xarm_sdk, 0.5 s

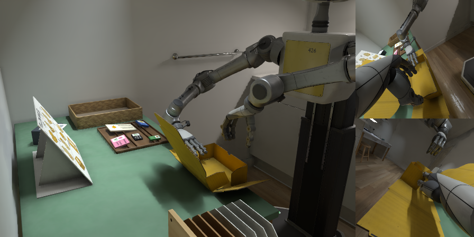R 559 -176 792, -3 42 -91, 2 91 41, 39, tips 30 105 101, 29 154 106, 4 166 110, -19 156 106. L 533 96 981, -1 2 -100, -13 99 2, 65, tips 12 -10 134, 25 -92 136, 7 -92 135, -12 -92 132. Base. Camera 1198 840 1396, -46 -83 -33, -88 48 0
right.set_servo_cartesian([559.5, -176.2, 791.5, 155.5, -1.9, 179.4])
right.set_gripper_position(321)
right.move_thumb(30.4, 104.6, 101.0)
right.move_index(29.0, 153.8, 106.1)
right.move_middle(4.2, 166.1, 109.6)
right.move_ring(-19.4, 156.0, 105.7)
left.set_servo_cartesian([533.4, 96.1, 980.8, 178.7, -0.3, -172.6])
left.set_gripper_position(536)
left.move_thumb(11.9, -10.1, 134.3)
left.move_index(25.0, -91.6, 135.6)
left.move_middle(6.7, -91.7, 135.1)
left.move_ring(-11.6, -92.2, 131.5)
base.move(0.0, 0.0, 0.0)

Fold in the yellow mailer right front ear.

right.set_servo_cartesian([556.6, -177.7, 782.5, 157.2, -1.1, 180.0])
right.set_gripper_position(288)
right.move_thumb(30.7, 104.9, 101.1)
right.move_index(31.8, 143.7, 114.4)
right.move_ring(-19.5, 156.0, 105.7)
left.set_servo_cartesian([498.6, 52.4, 933.5, 172.5, -0.5, -138.5])
left.set_gripper_position(538)
left.move_thumb(11.5, -9.9, 134.2)
left.move_index(25.0, -91.1, 135.6)
left.move_middle(6.8, -91.9, 135.2)
left.move_ring(-11.5, -92.7, 131.5)
base.move(0.0, -0.1, 0.0)
